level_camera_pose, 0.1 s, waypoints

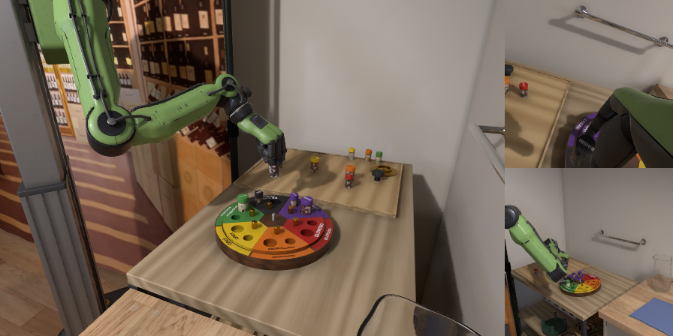R 51 307 791, 18 97 18, 79 -3 -62, 14, tips 15 25 124, 16 64 126, 7 45 63, -10 43 56. Base. Camera 444, -1 38 92, 100 2 0
R513577448518597518579497438014t500500500i500500500m500500500r500500500 B500500500

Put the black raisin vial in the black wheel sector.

R513585437520597516574496432000t501511498i501490497
